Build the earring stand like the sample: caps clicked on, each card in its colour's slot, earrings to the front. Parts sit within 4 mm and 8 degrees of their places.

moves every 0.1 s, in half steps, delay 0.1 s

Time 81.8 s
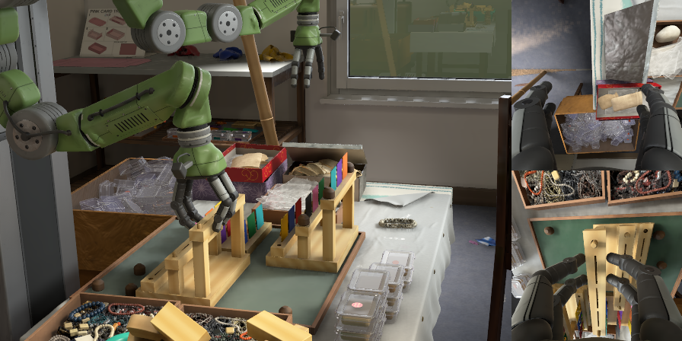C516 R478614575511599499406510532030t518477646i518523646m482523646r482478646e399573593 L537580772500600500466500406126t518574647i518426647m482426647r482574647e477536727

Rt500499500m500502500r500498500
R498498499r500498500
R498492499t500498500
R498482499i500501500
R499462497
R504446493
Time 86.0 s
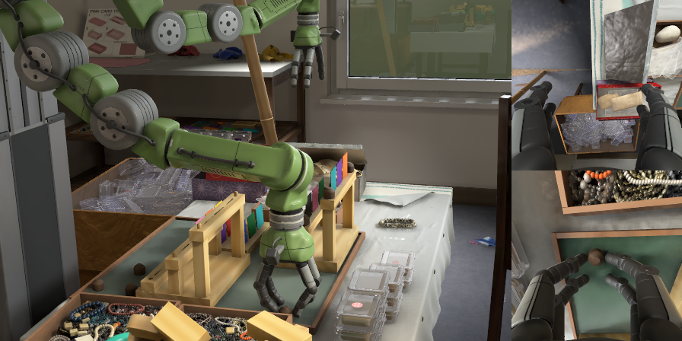C516 R514647557500600500405500531022t518481646i518519646m482520646r482481647e442565579 L537580772500600500466500406126t518574647i518426647m482426647r482574647e477536727

Rt500503499i500495499m500495499r500505499
Rt500507497i500489496m500490496r500510496
Rt500511496i500483493m500485494r500515494
Rm500488495
Rt500511496i500484494m500492497
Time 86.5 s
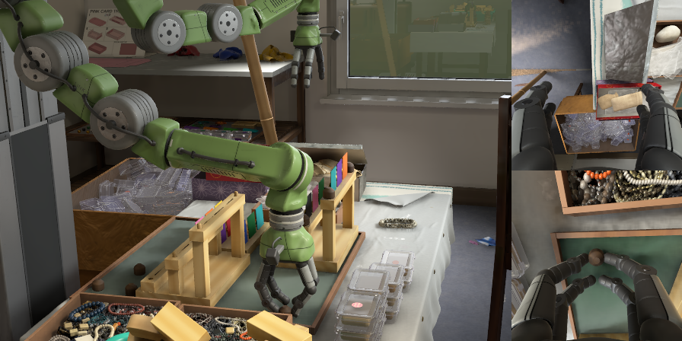C516 R514647557500600500405500531018t518483646i518517646m482507642r482494642e442565579 L537580772500600500466500406126t518574647i518426647m482426647r482574647e477536727

hold
Ri500485495m500496499r500504499
R497496498t500510496m500497499r500503499
R496486500i500486495
R489472503t500509497i500487495m500498499r500502499
R471444508i500488496m500499500r500501500
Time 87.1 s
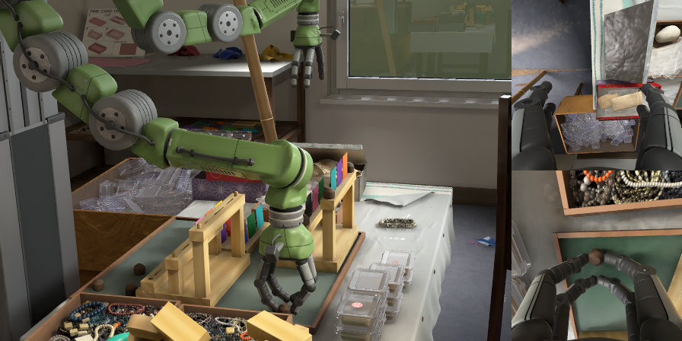C516 R513644557500600500405500531018t518483646i518517646m482507642r482494643e440566579 L537580772500600500466500406126t518574647i518426647m482426647r482574647e477536727

R455418512t500508498
R442402518i500489496m500499500
R434398520t500507498m500500501r500500499
R428398521i500491497m500501500r500499500
R427400523t500505498i500493498m500503501r500497501
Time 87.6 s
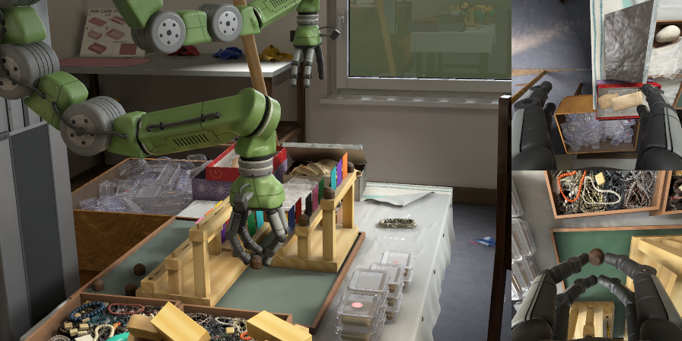C516 R498619562501600499405502531018t518483647i518517646m482508644r482493643e424569585 L536580772500600500466500406126t518574647i518426647m482426647r482574647e477536727

R424404524t500504498i500494498m500504501r500496502
R421414524
R428440521
R440470517t500507498i500491497m500498499r500502499
R460506511t500508497i500488496m500495498r500505498
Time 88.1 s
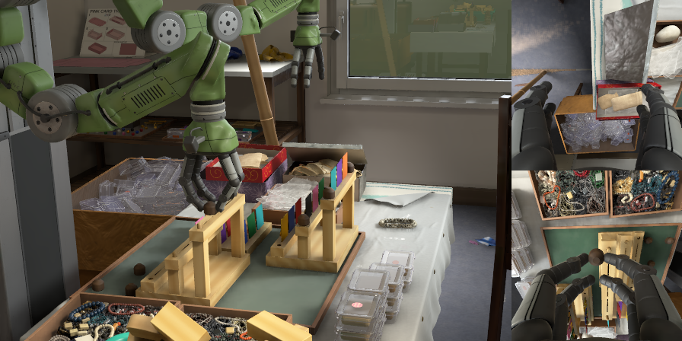C516 R479600568501600500405502531019t518482646i518518646m482511644r482490645e408563589 L536580772500600500466500406126t518574647i518426647m482426647r482574647e477536727

R478530505t500509497i500487496m500494498r500506498
R492526502t500509497
R498510499i500488496m500498500r500502499
Rt500508498i500489496m500499500r500500499
Rt500506498i500490497m500501501r500499501
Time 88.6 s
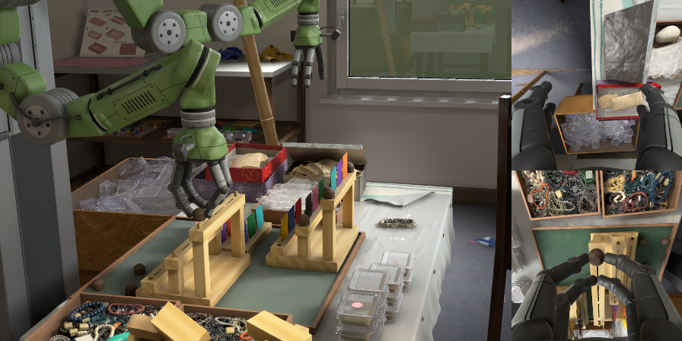C516 R477605569500600500405500531018t518483646i518517647m482508643r482494643e406566590 L537580772500600500466500406126t518574647i518426647m482426647r482574647e477536727

R496500500t500505498i500492497m500503501r500497501
R496504500t500505498i500494498m500504501r500496501
R497508501t500504498i500495498m500504501r500496501
R497508501t500504499e497500501
R498508499t500506498i500491497m500499500r500501500e496498502
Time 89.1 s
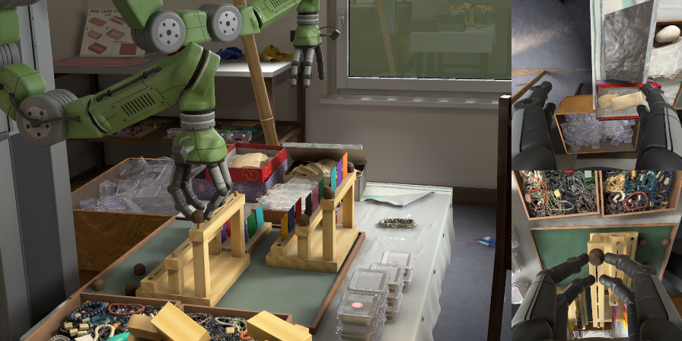C516 R476606569500600500405500531019t518483646i518518647m482512645r482489644e406566590 L537580772500600500466500406126t518574647i518426647m482426647r482574647e477535727

R498510499t500508497i500487496m500495498r500506498e497502501
R497512498t500509497m500494498e497506501
R497506501e497504501
R498502499t500508498i500489497m500499500r500501500
Rt500507498i500491497m500501501r500499501
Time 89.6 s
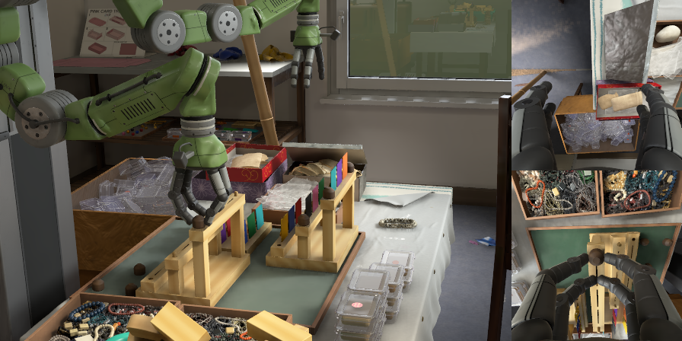C516 R476608569500600500405500531018t518483646i518517647m482508643r482493643e405567591 L537580772500600500466500406126t518574647i518426647m482426647r482574647e477535727

Rt500505498i500492497m500502501r500498501
Rt500506498i500490497m500501500r500499500
Rt500514494i500479491m500489495r500511495
Rt500523489i500467483m500478487r500522487
Rt500526487i500464480m500475485r500525485
Rt500527487i500463480m500476485r500524485
R496504500
R496510500
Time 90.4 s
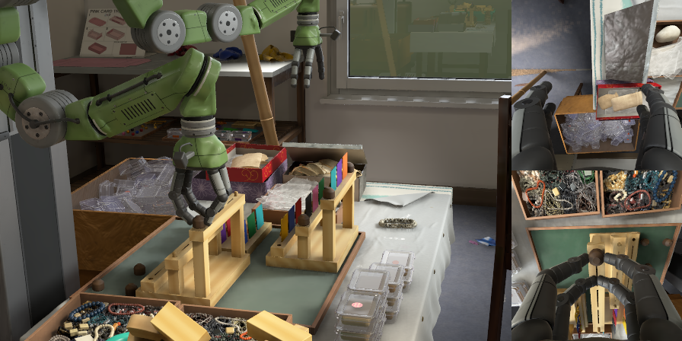C516 R476608569500600500405500531016t518484646i518517646m482506642r482496642e405567591 L537580772500600500466500406126t518574647i518426647m482426647r482574647e477535727

R494518501t500526487i500463479
R492524502
R493522500
hold
hold
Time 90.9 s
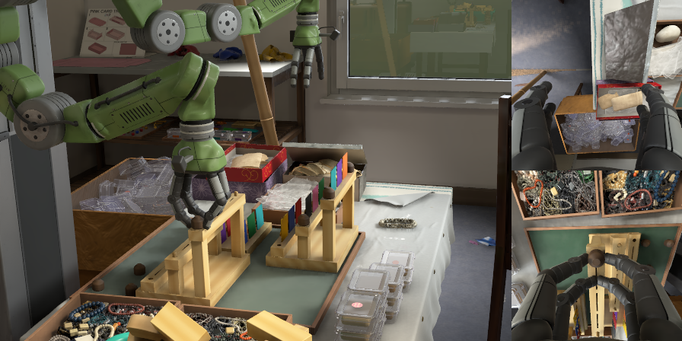C516 R476610569501600499405501531015t518484646i518516645m482506642r482496642e404568591 L536580772500600500466500406126t518574647i518426647m482426647r482574647e477536727

hold
R496506500t500524489i500467483m500479488r500521488
R498498499t500521491i500471487m500483491r500517491
R499494497t500518492i500474489m500486493r500514493
R499490497t500517493i500476490m500488494r500512494
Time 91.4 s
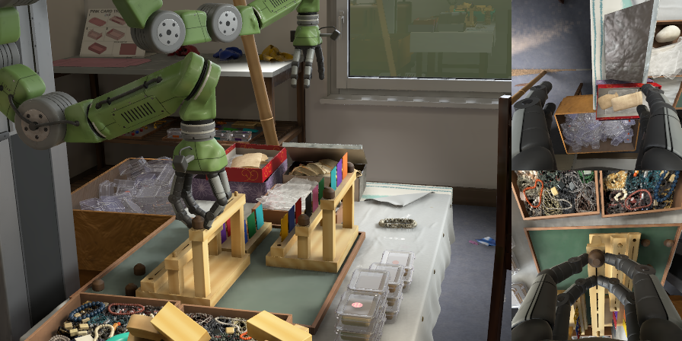C516 R476610569500600500405500531016t518484646i518516646m482506643r482495642e405568591 L537580772500600500466500406126t518574647i518426647m482426647r482574647e477536727

R498490499t500515494i500478491m500490495r500510495
Rt500514494i500479491m500491496r500509496
Ri500480492m500492496r500508496
Rt500514494
Rt500510496i500485494m500494497r500506497
R498502499t500503499i500495499m500498499r500502499
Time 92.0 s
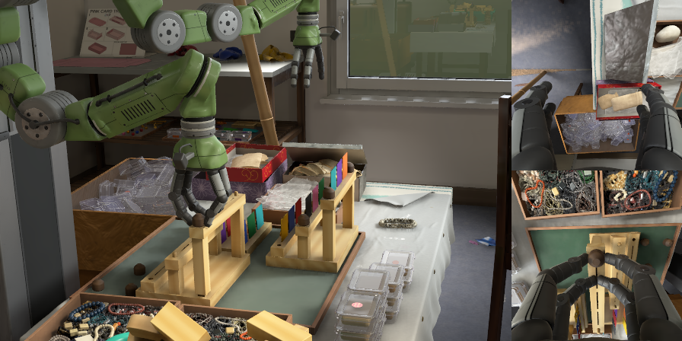C516 R476609569500600500405500531017t518484646i518516646m482506643r482495643e405567591 L537580772500600500466500406126t518574647i518426647m482426647r482574647e477535727

R498506499t500499500i500501500m500501500r500499500
Rt500499500m500501500r500499500
Rt500499500i500502500m500502500r500498500
R496500500t500498500i500502500m500502500r500498500
R496498500t500495500i500505500m500508501r500492501
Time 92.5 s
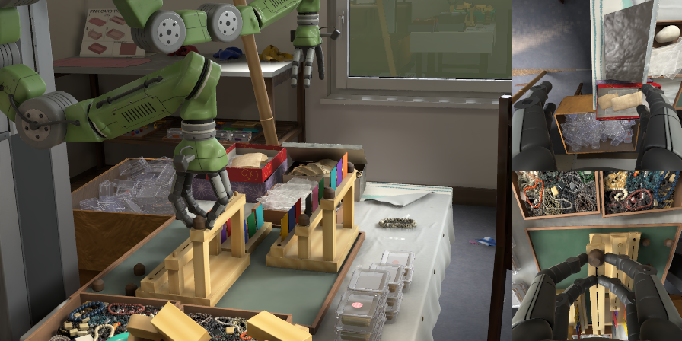C516 R476610569500600500405500531022t518481647i518519647m482509643r482493643e405567591 L537580772500600500466500406126t518574647i518426647m482426647r482574647e477535727

R498492499t500494499i500506499m500512502r500487502
R498482499i500504500m500512503r500487503
R492464505t500499500m500509502r500490502
R484450514
R469464531
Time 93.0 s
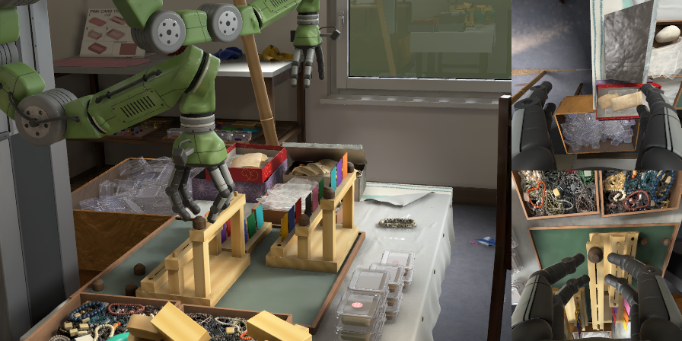C516 R476605570500600500405500531033t518475646i518524646m482521646r482480646e405565591 L537580772500600500466500406126t518574647i518426647m482426647r482574647e477535727

R453492546r500498500
R439526561
R433550571e416510519 Le502502501
R432568573e413512512
R433576571
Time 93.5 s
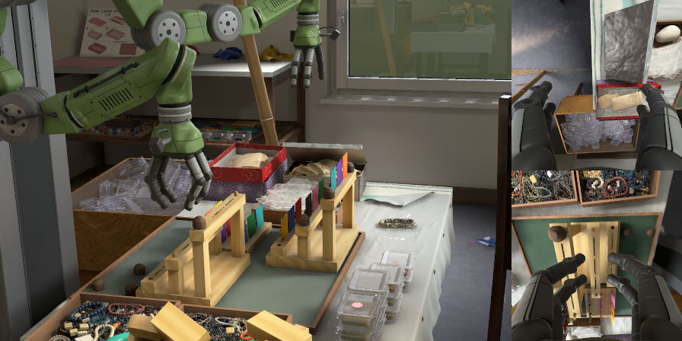C516 R461608586500600499405501531032t518476647i518524647m482523646r482476646e385566595 L537580772500600500466500406126t518574647i518426647m482426647r482574647e477536727

R435582568
R438584565
R441590562
R445588558
R458576542
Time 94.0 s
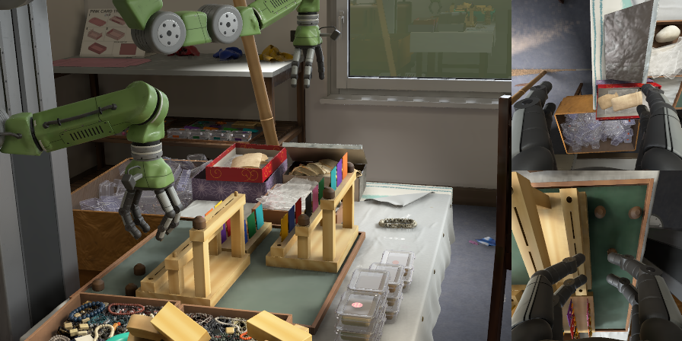C516 R446629602500600499405500531032t518476647i518524647m482523646r482476646e370572592 L537580772500600500466500406126t518574647i518426647m482426647r482574647e477536727

R473560525
R488534512
hold
R498500499
hold
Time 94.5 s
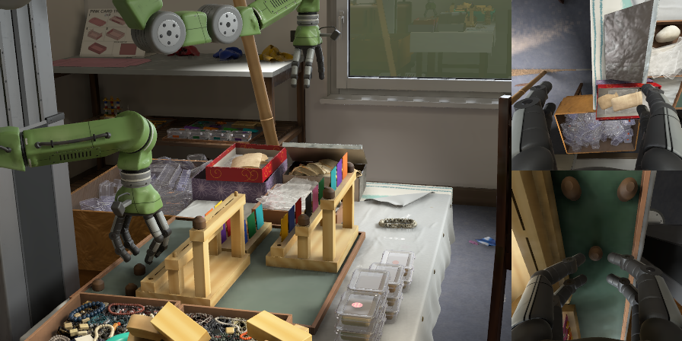C516 R440642609500600500405500531032t518476647i518524647m482523646r482476646e366574587 L537580772500600500466500406126t518574647i518426647m482426647r482574647e477536727

R498502499t500503500i500497500m500498501r500502501
R500518500t500505500i500495500m500496501r500504501
R500534500t500505500i500495500m500496500
R500524500t500505500i500495500m500494500r500505500
R498508499t500502499i500498499m500497499r500503499
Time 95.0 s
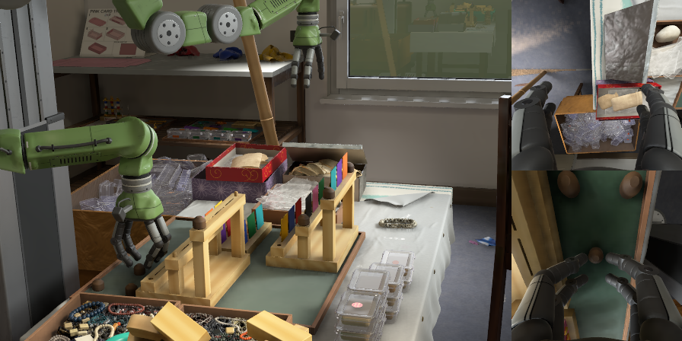C516 R440647609500600500405500531023t518481647i518520647m482520647r482479647e367576587 L537580772500600500466500406126t518574647i518426647m482426647r482574647e477536727

Rt500505498i500492497m500491497r500508497
R498498499t500509496i500486495m500487495r500513495
R500490500t500512496i500484494m500485494r500515494
R506478501501496498500t500511496
R525456506501482498500t500512496i500484495m500494498
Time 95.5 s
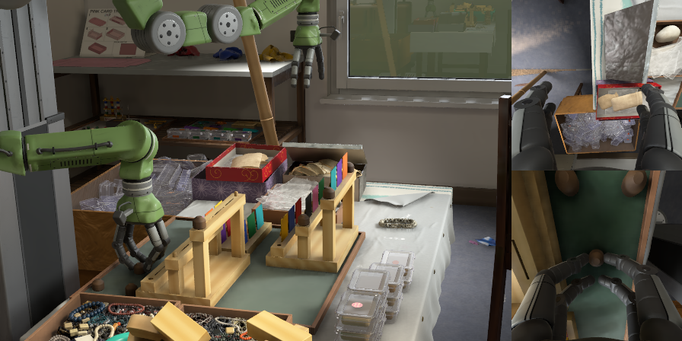C516 R441646609500600500405500531018t518483646i518517646m482506642r482493642e367575588 L537580772500600500466500406126t518574647i518426647m482426647r482574647e477536727

R545434511500468500500t500511496r500504499
R565424517499458502500i500485495m500496499
R577422519499452502500t500509497i500486495m500498500r500503500
R583424521500446500500i500487496m500499500r500502500
R585430522502444501500t500507498i500489496m500501500r500501500
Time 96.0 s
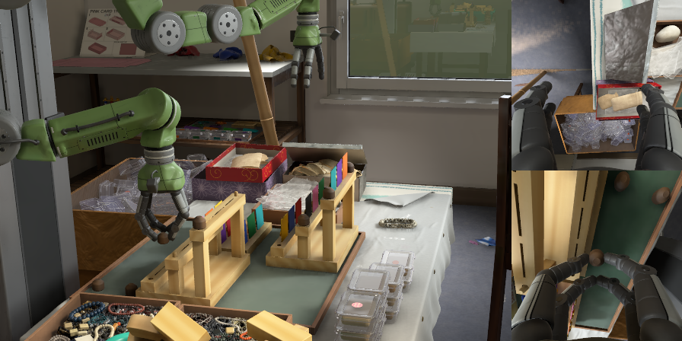C516 R457627614500600500400500496018t518483646i518517646m482506643r482493643e386573593 L537580772500600500466500406126t518574647i518426647m482426647r482574647e477536727

R582444520500446500500t500507498i500491497m500501500r500499500
R571462518501452498500t500505498i500492497m500503501r500497501
R547490512501468498500i500494498m500503501r500496501
R523512505500484500500t500504498m500504501r500496501
R504514500
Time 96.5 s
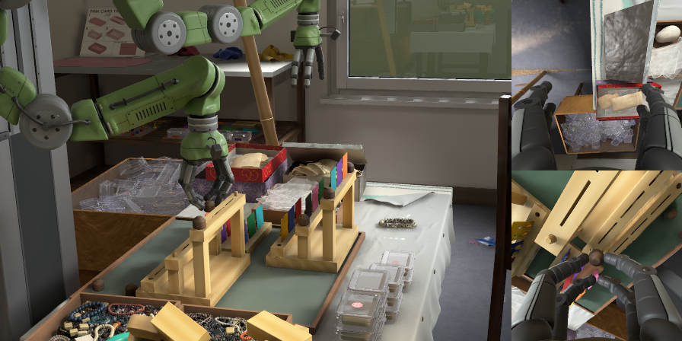C516 R475618618499600501410499457019t518483646i518518646m482509644r482490644e403570598 L537580772500600500466500406126t518574647i518426647m482426647r482574647e477536727

R498504499501498498500t500506498i500491497m500499500r500501500
Rt500509497i500488496m500494498r500506498
Rt500511497i500485495m500492497r500508497
R498500499t500510497i500486495
R498504499t500509497m500497499r500503499
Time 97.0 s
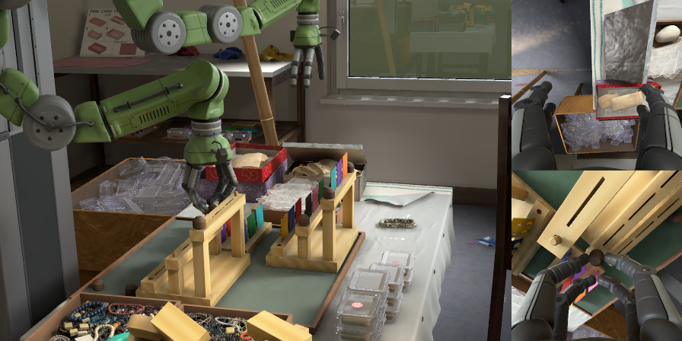C516 R476619618499600501411500455018t518483646i518518646m482506643r482493643e403570598 L537580772500600500466500406126t518574647i518426647m482426647r482574647e477536727

R497506498t500507497i500489496m500500501r500500501
R497508498t500506498i500491497m500502501r500497501
R497508498t500504498i500493498m500504501r500496501
R498510499t500504499i500495498m500505501r500495501
R498512499t500503499i500495499
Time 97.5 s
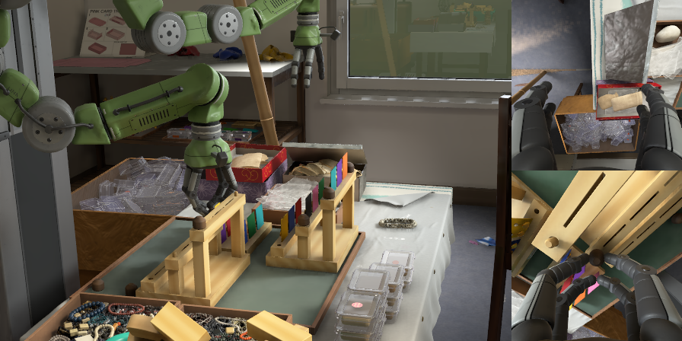C516 R476621618499600501411500455019t518483647i518518646m482508644r482491644e402571598 L537580772500600500466500406126t518574647i518426647m482426647r482574647e477536727

Rt500506498i500493498m500501500r500500501
Rt500507498i500490497m500497499r500503499
Rt500508497i500489496m500495498r500505498
Rm500496499
Rt500509496i500486495m500495498r500505498
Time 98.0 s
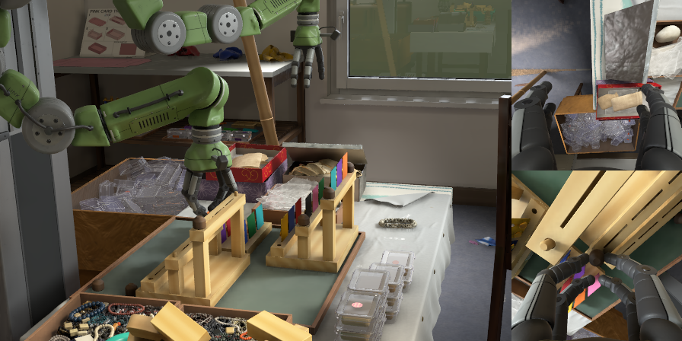C516 R476623618500600501411500455019t518483646i518518646m482508643r482491643e402571598 L537580772500600500466500406126t518574647i518426647m482426647r482574647e477536727

Rt500517493i500475489m500486493r500514493
Rt500525488i500464481m500476486r500524486
Ri500464480m500476486r500524486
R498500499t500526487i500464480m500476486
R498504499m500477486
R497510498
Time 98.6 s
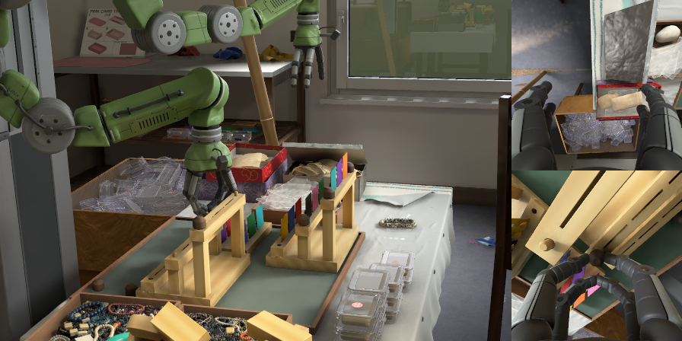C516 R476623618500600501411500455017t518484646i518517646m482505642r482495642e402571598 L537580772500600500466500406126t518574647i518426647m482426647r482574647e477536727

R494518499
R492524498
R492524498
hold
hold
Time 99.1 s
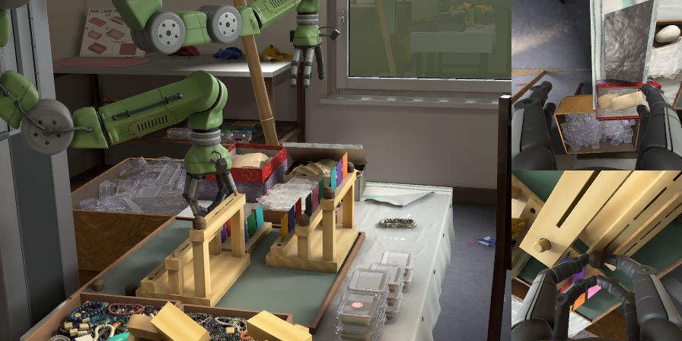C516 R476625619501600500411501455016t518485646i518517645m482504642r482495642e402572598 L536580772500600500466500406126t518574647i518426647m482426647r482574647e477536727

R495508497
R498498496t500522490i500469485m500482490r500519490
R499492497t500519491i500473487m500485492r500515492
R498490499t500517493i500475489m500488494r500512494
R497490498t500512496i500483494m500495498r500505498
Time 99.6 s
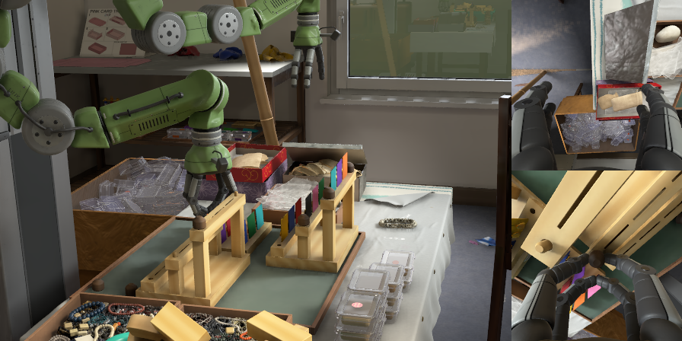C516 R476624618500600501411500455017t518484646i518517646m482505642r482494642e402572598 L537580772500600500466500406126t518574647i518426647m482426647r482574647e477536727

hold
R497498501
Rt500513495i500482493
hold
R498500499t500508497i500488496m500496498r500504498
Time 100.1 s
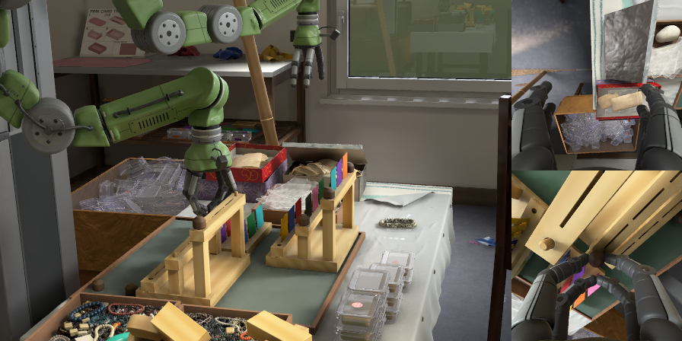C516 R476623618500600501411500455018t518484647i518517646m482505643r482493643e402571598 L537580772500600500466500406126t518574647i518426647m482426647r482574647e477536727

R498504499t500502499i500497499m500499499r500501499
R497506498t500499500i500501500m500501500r500499500
R497504498t500499500i500501500m500501500r500499500
Rt500498500i500502500m500502500r500498500
Rt500498500i500502500m500503500r500497500
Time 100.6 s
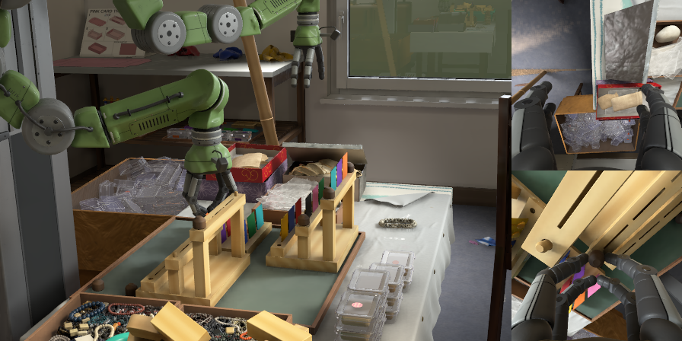C516 R476624618499600501411500455022t518482647i518519647m482507643r482492643e402572598 L537580772500600500466500406126t518574647i518426647m482426647r482574647e477536727

R498498499t500493500i500507500m500511502r500490502
R498490499t500495500m500513503r500488503
R498478499i500504500m500512503r500489503
R497460498i500500499m500508502r500492502
R491450495500498500500i500499500m500505501
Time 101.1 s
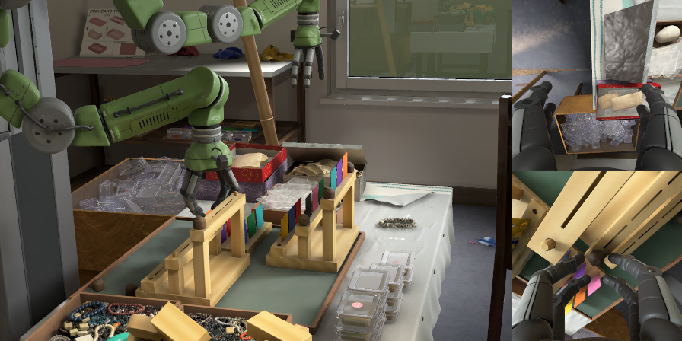C516 R476621618500600501411500455034t518476647i518525647m482520646r482480646e402570598 L537580772500600500466500406126t518574647i518426647m482426647r482574647e477536727

R477462481500492500500
R458484465500484500500
R436512444500478500500r500499500
R420532432500472500500
R415544429498470499500
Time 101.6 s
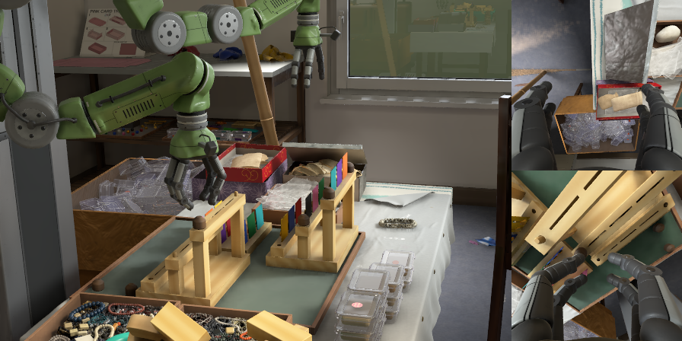C516 R465617609500600501417501444033t518476647i518524647m482523647r482477647e388568594 L537580772500600500466500406126t518574647i518426647m482426647r482574647e477536727

R416550430498470499500
R418554431499470502500
R422558433499470502500
R425562435498472499500
R434564443498476499500
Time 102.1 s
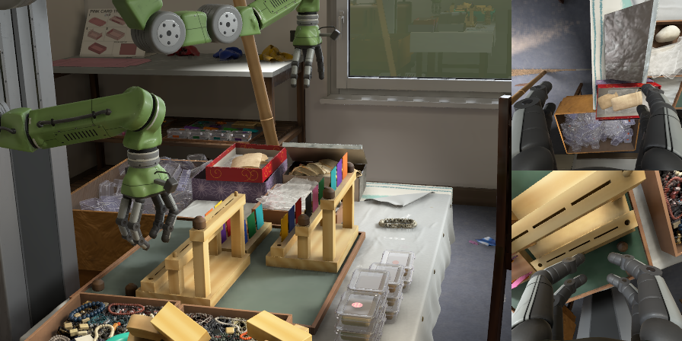C516 R443631590500600501437501423033t518476647i518524647m482523647r482476647e365567599 L537580772500600500466500406126t518574647i518426647m482426647r482574647e477536727

R453556462497484501500
R473542479497492501500
R490522489
Re493530503
Re493530500
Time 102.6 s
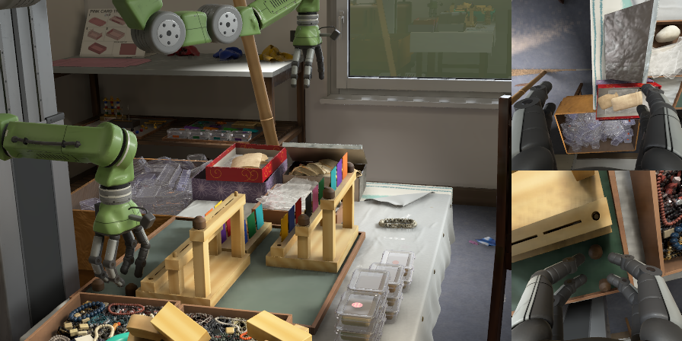C516 R435642583500600500445500416033t518476647i518524647m482523647r482476647e362568603 L537580772500600500466500406126t518574647i518426647m482426647r482574647e477536727

hold
Re494522501
hold
hold
R498518499t500505500i500496500m500496500r500504500
R500534500501498498500t500506500i500495500m500495500r500505500
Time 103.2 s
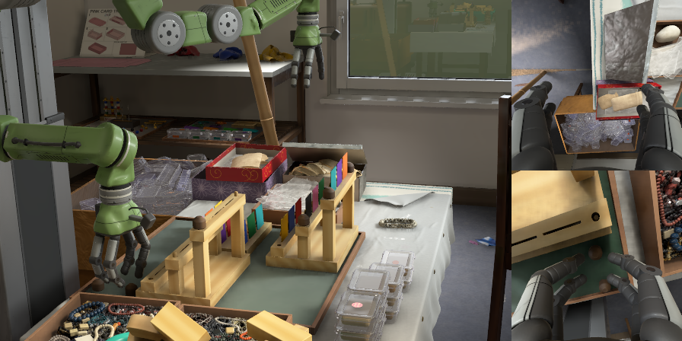C516 R435643583500600500445500417033t518476647i518524647m482523647r482476647e361569603 L537580772500600500466500406126t518574647i518426647m482426647r482574647e477536727

R500526500t500506500i500494500m500495500r500505500
Rt500505500i500494500m500495500r500505500
Rt500504499i500495499m500496499r500504499
Rt500508497i500490496m500490497r500510497e498510499 Le500498500
R498490499t500511495i500484493m500486494r500514494
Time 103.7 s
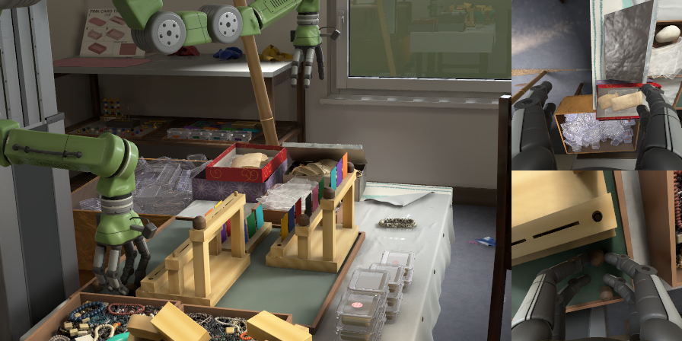C516 R435647583500600500446500416020t518482647i518519647m482516646r482483646e362570603 L537580772500600500466500406126t518574647i518426647m482426647r482574647e477536727

R502476501t500509496i500487495m500490496r500510496
R515450509t500509497m500495498r500505498
R532430520i500489496m500500501r500500501
R552418530i500489497
R564418537t500508498i500490497m500500501r500500501
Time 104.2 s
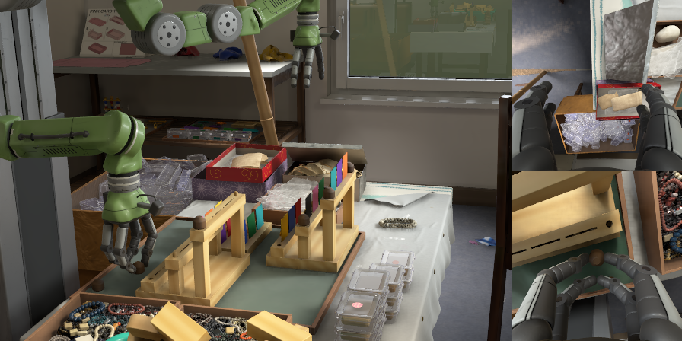C516 R442632587501600500446500416018t518483647i518518646m482507643r482492643e366570599 L537580772500600500466500406126t518574647i518426647m482426647r482574647e477536727

R574422543t500507498i500491498m500502501r500498501
R578426546t500505498i500493498m500504501r500496501
R579428547t500504498i500494498m500505501r500495501e597496492 Le500498500
R581432548t500503499i500495499m500505502r500495502
R584438550t500502499i500496499m500504501r500496501
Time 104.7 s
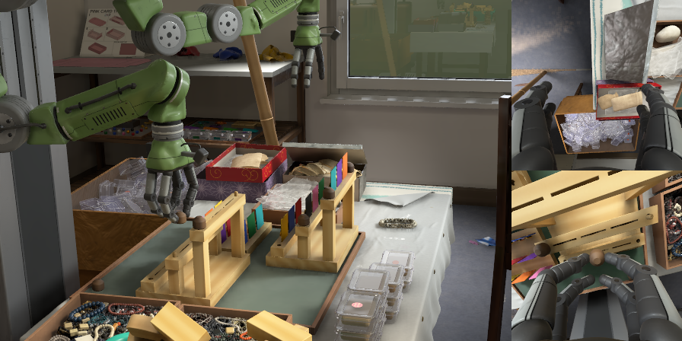C516 R462614599500600500446500416019t518483647i518519647m482511645r482489645e384569594 L537580772500600500466500406126t518574647i518426647m482426647r482574647e477536727

R586444551t500504499i500494498m500501500r500499500
R583454549
R574466543t500505498i500493497m500498499r500502499e583470518
R550492529t500506498i500492497m500497499r500503499e553484514
R525512513
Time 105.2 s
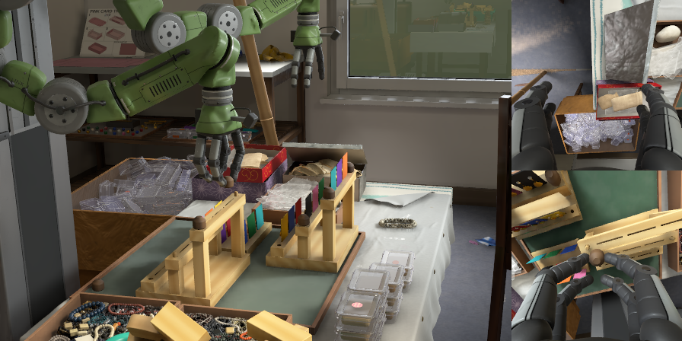C516 R485602612500600500446500416019t518483647i518518646m482512645r482488645e412561599 L537580772500600500466500406126t518574647i518426647m482426647r482574647e477535727

R505514503t500507498i500490497m500497499r500503499
hold
R496500500t500506498i500491498m500499500r500501500
Ri500492498m500500501r500499501
R498502499t500504498i500494498m500502501r500498501
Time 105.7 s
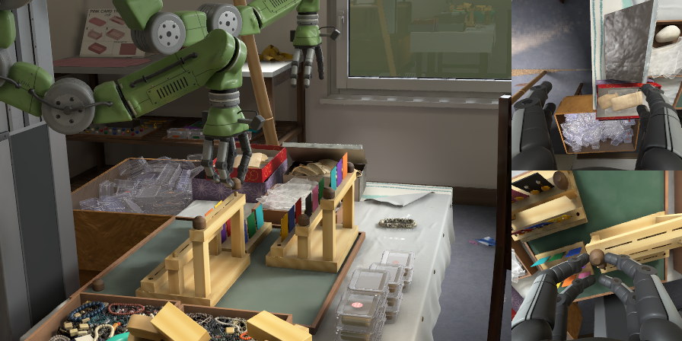C516 R486604613500600500446500416019t518483647i518518647m482510644r482490644e413562599 L537580772500600500466500406126t518574647i518426647m482426647r482574647e477536727

R500504500t500504499i500495498m500503501r500497501
R500508500t500503499i500496499m500504501r500496501
R500510500
R497510501i500495499r500499501
R496510500t500504499i500493498m500499500r500501500
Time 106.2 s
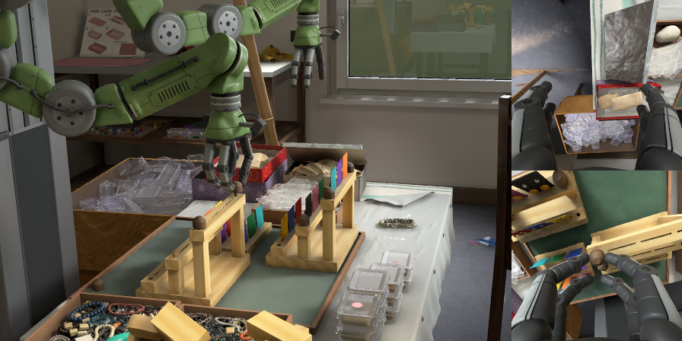C516 R487606613500600500446500416020t518483647i518519647m482513645r482486645e413563599 L537580772500600500466500406126t518574647i518426647m482426647r482574647e477536727

R497510498t500505498
R498508499
R498502499t500504499i500494498
hold
hold
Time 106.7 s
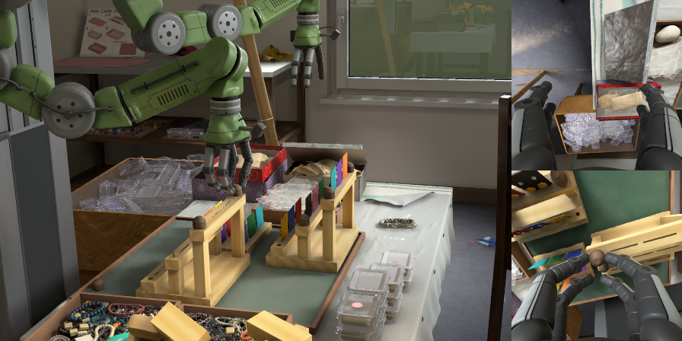C516 R486608613501600500446501416019t518483647i518518647m482512645r482487645e412564599 L537580772500600500466500406126t518574647i518426647m482426647r482574647e477536727

Rt500506498i500491497m500497499r500503499
Rt500514494i500480492m500487494r500514494
Rt500523489i500468484m500475486r500525486
Rt500526487i500463480m500473484r500527484
Rt500526487
R497506498i500463479
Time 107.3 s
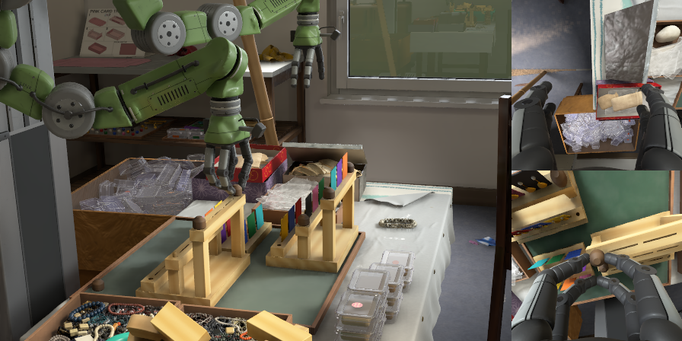C516 R486608613501600500446501416017t518485646i518517646m482505642r482495642e412564599 L537580772500600500466500406126t518574647i518426647m482426647r482574647e477536727

R496510500
R494518499
R492526498
R492526498
hold
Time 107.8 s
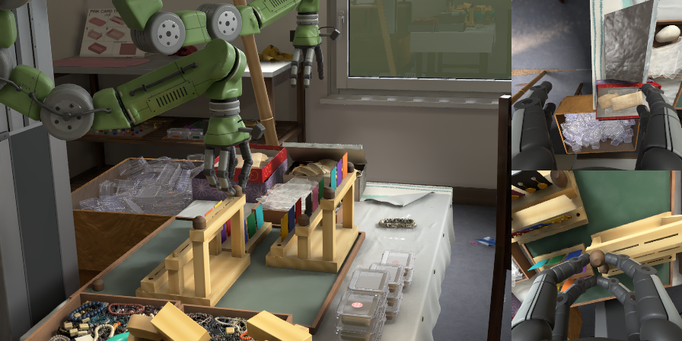C516 R486609613503600500446501416016t518485646i518517646m482505642r482495642e412566599 L536580772500600500466500406126t518574647i518426647m482426647r482574647e477536727

hold
R495510497t500523489i500466483m500480489r500521489
R497498498t500520491i500470487m500484492r500516492
R498494499t500518493i500473489m500487494r500513494
R497490498t500517493i500475489m500489494r500511494
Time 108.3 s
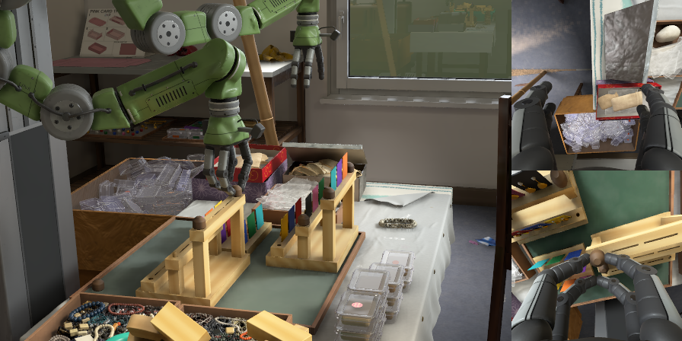C516 R487609613501600500446501416017t518485646i518518646m482505642r482495642e412565599 L537580772500600500466500406126t518574647i518426647m482426647r482574647e477536727

Rt500516493i500477490m500490495r500510495
Rt500515494i500478491m500491496r500508496
Rt500514494i500479491m500492496
R498498499i500480492m500493497r500507497
hold
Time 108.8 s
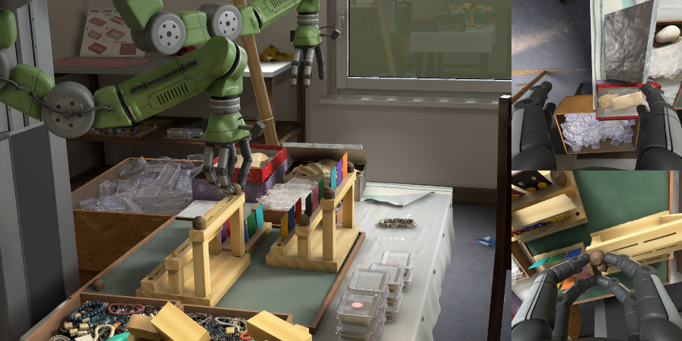C516 R486608613501600500446501416017t518484647i518518646m482505643r482494643e412564599 L537580772500600500466500406126t518574647i518426647m482426647r482574647e477536727

Rt500513495i500481493m500494497
R498500499t500507498i500490497m500497499r500503499
R498504499t500500499i500499500m500499500r500501500
R498506499t500499500i500501500m500501500r500499500
Rt500499500i500501500m500501500r500499500
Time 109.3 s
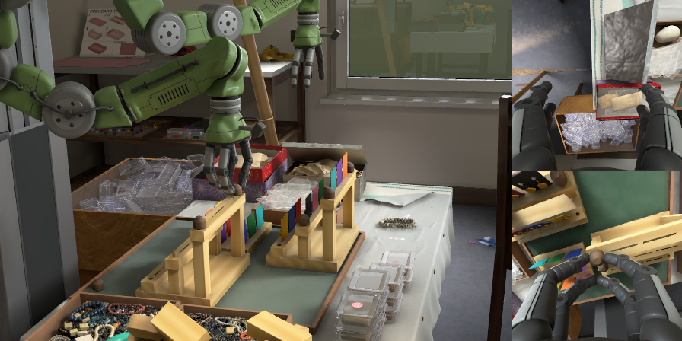C516 R486608613500600500446500416019t518484647i518519647m482506643r482493643e413564599 L537580772500600500466500406126t518574647i518426647m482426647r482574647e477536727

Rt500498500i500502500m500502500r500498500
Rt500498500i500502500m500503500r500497500
R496496500t500493499i500507499m500511501r500489501
R496486500t500495499i500505499m500513502r500487502
R498470499t500496500i500503500m500512503r500488503
R497452498i500499500m500508502
